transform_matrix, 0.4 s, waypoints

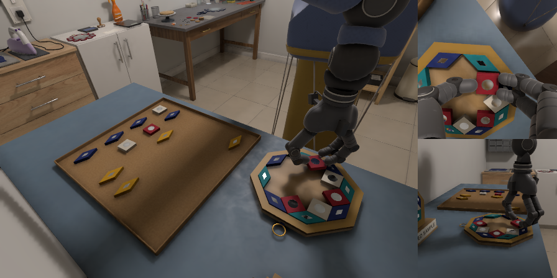R 628 11 35, 0 -1 -100, -57 82 -1, 33, tips 0 -28 159, 15 28 160, -15 27 160. Camera 1104 -26 461, -67 -38 -64, -46 89 -5
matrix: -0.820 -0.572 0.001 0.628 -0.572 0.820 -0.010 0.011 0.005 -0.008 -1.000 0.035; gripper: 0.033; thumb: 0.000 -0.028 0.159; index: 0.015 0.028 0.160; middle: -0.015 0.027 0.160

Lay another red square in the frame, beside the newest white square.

matrix: -0.820 -0.572 0.006 0.629 -0.572 0.820 -0.003 0.010 -0.004 -0.006 -1.000 0.033; gripper: 0.019; thumb: 0.000 -0.023 0.156; index: 0.015 0.023 0.158; middle: -0.015 0.023 0.159
